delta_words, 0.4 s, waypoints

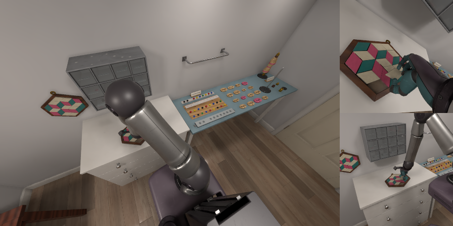R -208 749 420, 0 100 1, -15 -1 99, 17, tips 17 24 107, 17 68 108, 7 44 66, -10 42 59, -21 40 54. Base. Camera 797, 0 78 63, 100 0 0

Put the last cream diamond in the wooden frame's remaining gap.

R left 16 down 16 near 53 cw 14 close 15t500503499i501496499m500500500r500500500l501500501 B500500500
